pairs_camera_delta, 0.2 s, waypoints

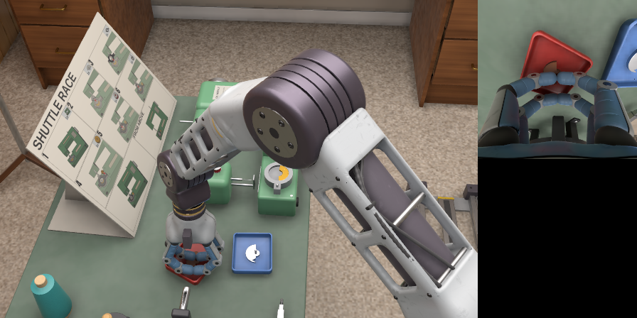R -86 214 1133, 2 80 60, 100 3 -8, 0, tips 19 -8 130, 18 7 130, -18 6 129, -18 -6 129. Base. Camera 999, -4 -66 -75

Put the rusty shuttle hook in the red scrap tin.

position x=+0 y=+0 z=+0 middle middle_x=+0 middle_y=+0 middle_z=+0
